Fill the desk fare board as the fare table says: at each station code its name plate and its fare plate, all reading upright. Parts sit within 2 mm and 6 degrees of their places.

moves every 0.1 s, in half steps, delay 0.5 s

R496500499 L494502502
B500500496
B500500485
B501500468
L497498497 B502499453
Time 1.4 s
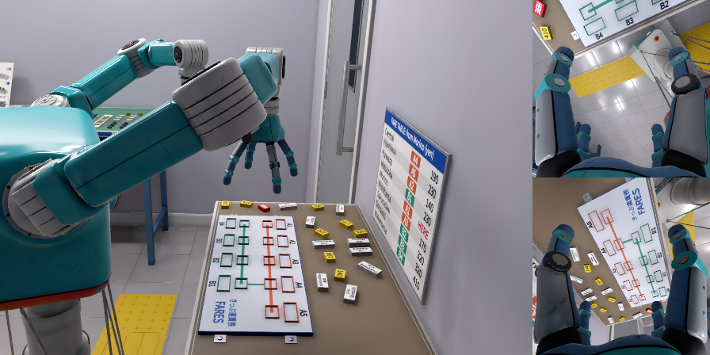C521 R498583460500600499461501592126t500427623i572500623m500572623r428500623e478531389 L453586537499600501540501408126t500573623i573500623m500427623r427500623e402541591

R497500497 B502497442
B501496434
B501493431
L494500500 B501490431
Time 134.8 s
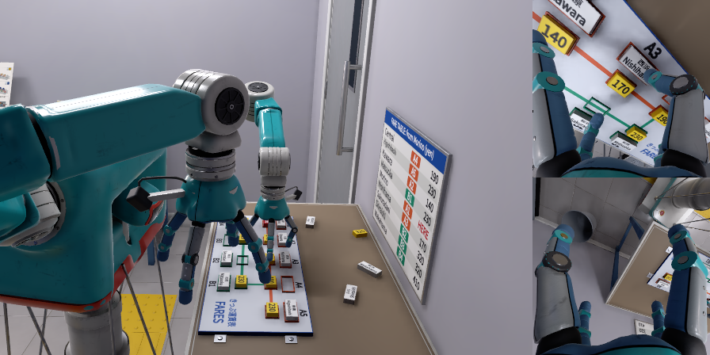C521 R482582376500600500533500594126t500427623i572500623m500572623r428500623e422538331 L506642499500600500600500494072t500542623i593500611m500457623r406500611e491564568

R496462499e533474505 Le507496483
R496458501e533470507 Le507494483
R496458501e533470507 Le507496483
R496456501e533468507 Le507496481
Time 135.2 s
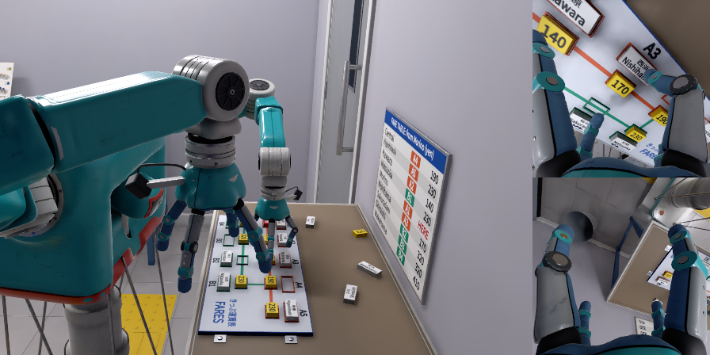C521 R482578376499600500534501594126t500427623i572500623m500572623r428500623e423535330 L506642499500600500600500495072t500542623i593500611m500457623r406500611e491562567

R496454501e533466507 Le505494482
R496454501e533466507 Le504492480
R496456501e533468507 Le504492480
R496456501e534468509 L498498501e504494480
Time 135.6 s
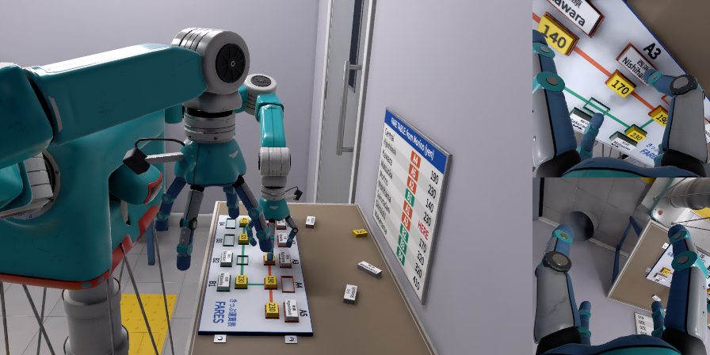C521 R482570376499600500534501594126t500427623i572500623m500572623r428500623e423529330 L506642499499600500600501494072t500542623i593500611m500457623r406500611e492558566

R496456501e534470509 Le502496480
R496458501e534472509 Le502496480
R496460501e533476507 Le502496480
R496464499e536480508 Le502498480
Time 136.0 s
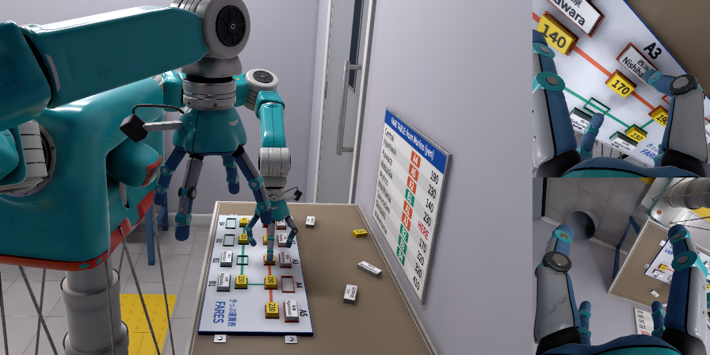C521 R482560376499600500534501594126t500427623i572500623m500572623r428500623e424521329 L506642499500600500600500495072t500542623i593500611m500457623r406500611e492555564

R496468499e536482508 Le503498482
R496472501e536486508 Le501500483
R496476501e536490510
R496480501e536496508 L496496501e502502485
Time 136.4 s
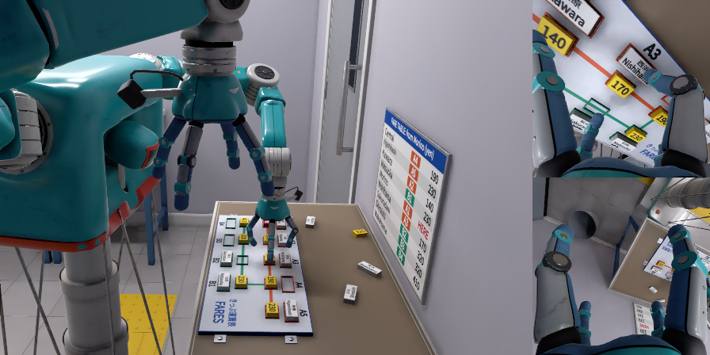C521 R482551376499600500534501594126t500427623i572500623m500572623r428500623e425514329 L506642499499600500600501494072t500542623i593500611m500457623r406500611e492551562

R496484501
R496490501
hold
hold
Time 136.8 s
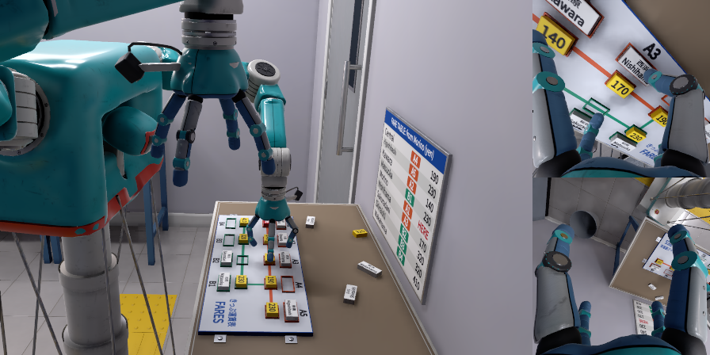C521 R482545376499600500534501594126t500427623i572500623m500572623r428500623e426509329 L506642499499600500600500494072t500542623i593500611m500457623r406500611e492549561

hold
B500500497
B500500485
B500500467
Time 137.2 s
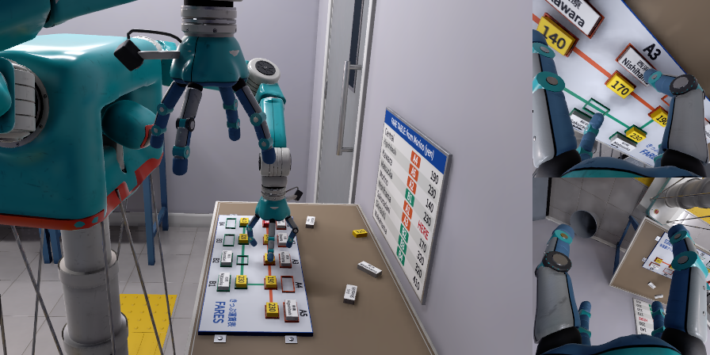C521 R482543376499600500534501594126t500427623i572500623m500572623r428500623e426509329 L506642499499600500600501494072t500542623i593500611m500457623r406500611e492549561

R493496498500500500500 B500499450
L495498497502502499500 B500497441
R496498499 B500495437
B500493438
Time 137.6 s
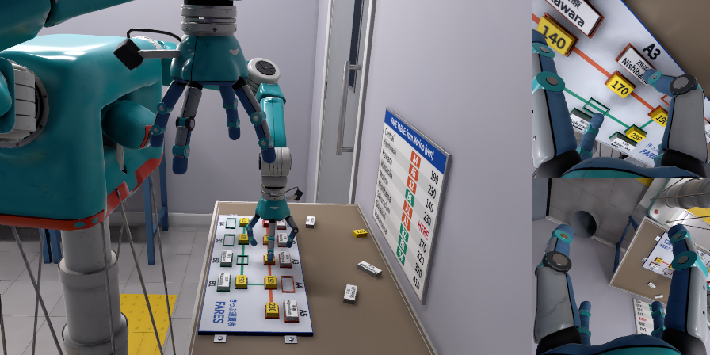C521 R481543375499600500535501594126t500427623i572500623m500572623r428500623e424508329 L506642498499600500600501493072t500542623i593500611m500457623r406500611e493549560

R496498501 L496498501 B500491445
B500489459
B499487473
R518510478
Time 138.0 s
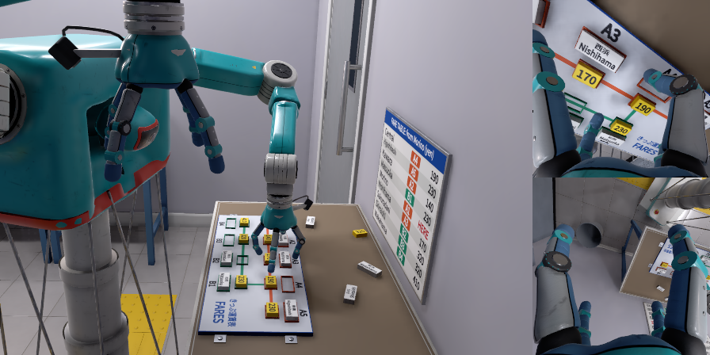C521 R465543365499600500550501587126t500427623i572500623m500572623r428500623e401508328 L510642481500600500597500476072t500542623i593500611m500457623r406500611e507549545

R521512479 L512504486
R507502496 L504500499500498500500
hold
hold
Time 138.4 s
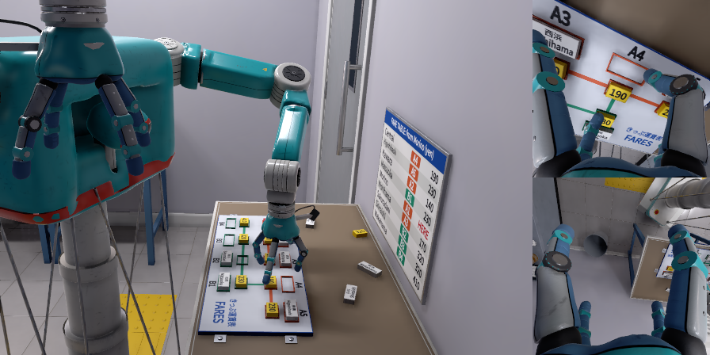C521 R450541363500600499559501581126t500427623i572500623m500572623r428500623e387509330 L509641472501600500594499465072t500542623i593500611m500457623r406500611e515550532

hold
hold
hold
hold
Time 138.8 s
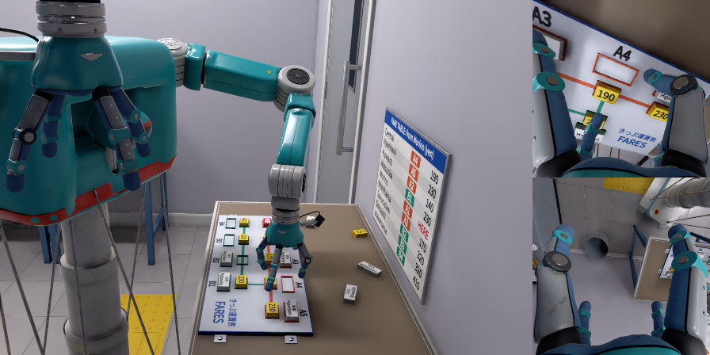C521 R451542360499600500561501579126t500427623i572500623m500572623r428500623e386510331 L511642470500600500593500464072t500542623i593500611m500457623r406500611e516550529

hold
L501498498500496500500 B500500500
L508500498500490500500
L516500499500476500500
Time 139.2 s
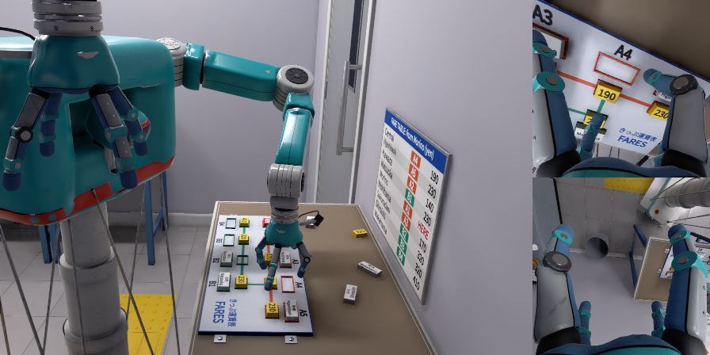C521 R451543360499600500561501579126t500427623i572500623m500572623r428500623e386510331 L511642469500600500593500464072t500542623i593500611m500457623r406500611e516550529

L532502497500460500500
L552506493500440500500
L561506494500426500500
L563504496499420498500
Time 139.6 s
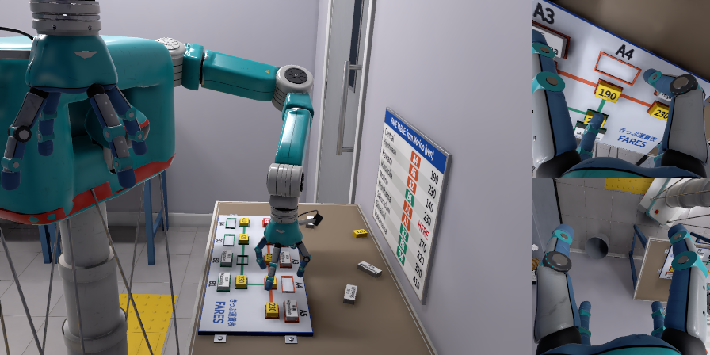C521 R450543360499600500561501579126t500427623i572500623m500572623r428500623e385510331 L511642469500600500594500467072t500542623i593500611m500457623r406500611e516550530

L565504495499420498500
L569506492500418500500
L569508492500418500500
L565506495499420498500
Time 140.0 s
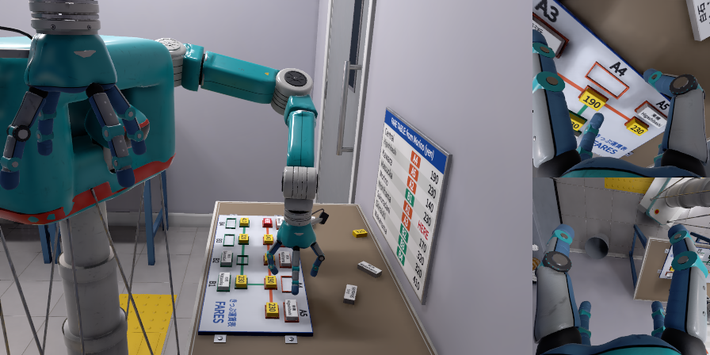C521 R451543360499600500561501579126t500427623i572500623m500572623r428500623e385510331 L522643468499600500600500508072t500542623i593500611m500457623r406500611e516553529

L561504496499424498500
L553502495500434500500
L540504494500450500500
L524502497499470498500
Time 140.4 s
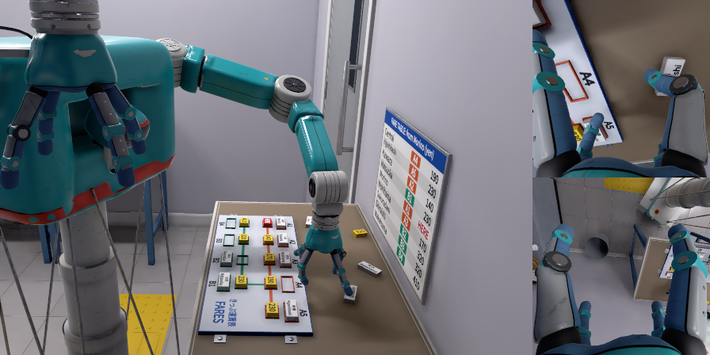C521 R451543360499600500561501579126t500427623i572500623m500572623r428500623e386510331 L537645467499600500576500564072t500542623i593500611m500457623r406500611e515557525

L510500499499484498500
hold
hold
hold
